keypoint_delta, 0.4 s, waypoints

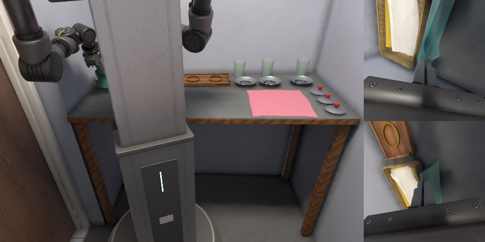R -227 384 1111, 4 90 43, -9 44 -90, 2. L -406 384 1128, 4 90 43, -9 43 -90, 3. Base. Camera 511, -3 52 85, 100 5 0

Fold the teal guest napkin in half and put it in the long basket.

R500500500500502496500498504 L502497507499495508499499500 B500500501
